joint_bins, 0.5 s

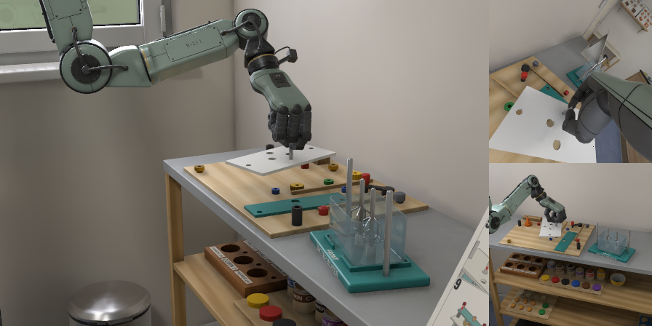R joints 7 5 101 -35 -94 66, 531 -163 111, -1 1 -100, 19 -98 -1, 0, tips 23 43 128, 25 64 130, 8 54 76, -14 51 68. Torso joints 828. Camera 3 -1412 477, 31 91 -28, 94 -33 -1

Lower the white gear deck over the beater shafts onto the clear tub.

189 142 143 176 157 7 0 128 128 128 128 128 128 128 128 128 128 128 128 128
